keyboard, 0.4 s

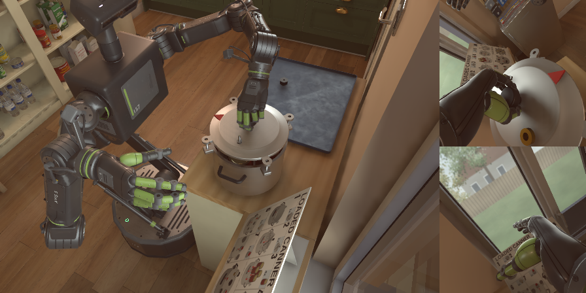R -112 487 355, 92 25 29, 34 -20 -92, 96, tips 15 -12 123, 21 106 124, 4 106 125, -13 107 122, -28 104 102. L 58 674 655, 9 99 -7, 42 3 91, 20, tips 15 -25 123, 24 -62 124, 4 -58 124, -10 -43 55, -22 -42 51. Base. Camera 898, -3 77 64, 100 4 0

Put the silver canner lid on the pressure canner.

L> f6 l1 x15
